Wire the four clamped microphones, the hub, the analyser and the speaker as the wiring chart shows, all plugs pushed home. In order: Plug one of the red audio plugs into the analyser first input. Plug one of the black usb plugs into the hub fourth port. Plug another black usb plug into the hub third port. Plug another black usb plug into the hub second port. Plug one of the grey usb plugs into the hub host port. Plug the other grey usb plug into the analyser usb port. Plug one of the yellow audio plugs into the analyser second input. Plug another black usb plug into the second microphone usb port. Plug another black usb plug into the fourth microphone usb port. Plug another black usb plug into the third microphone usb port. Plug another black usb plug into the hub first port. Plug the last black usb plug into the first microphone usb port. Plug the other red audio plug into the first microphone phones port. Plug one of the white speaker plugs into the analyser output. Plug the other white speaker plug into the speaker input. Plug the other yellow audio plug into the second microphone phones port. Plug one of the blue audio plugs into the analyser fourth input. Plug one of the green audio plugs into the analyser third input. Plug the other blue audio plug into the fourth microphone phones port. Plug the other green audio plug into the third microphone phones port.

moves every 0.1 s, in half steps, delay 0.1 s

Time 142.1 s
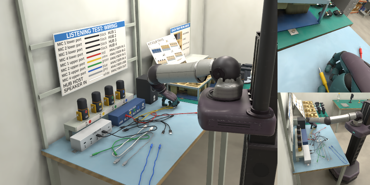C520 R542680665495598517599507491019t517523607i517571607m506544574r490540566l479539560e519597573

Rt501505500i501495501
hold
Ri500495500
Ri500495500
R500500498t500501500i500495500
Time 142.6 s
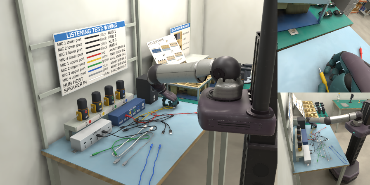C520 R542680665495598517599507491012t518528607i518566608m506544574r490540566l479539560e519597573

Rt500502500i501495500
Rt500503500i501495500
Rt500504500i501495500
Rt500504500i500495500
Rt500499500i500497500
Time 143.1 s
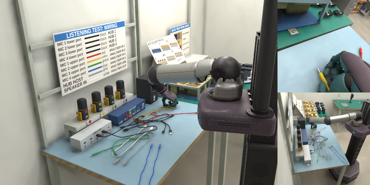C520 R542681665495598517599507491004t518532607i519558608m506544574r490540566l479539560e519597573

Rt501505497i501495497m500500499r500500499l500500499
Rt501512493i502490493m500500497r500500497l501500497
Rt502517490i503486490
Rt502514492i503488492m500500497r500500497l501500497
R502496498t501511495i502489494m500500497r500500497
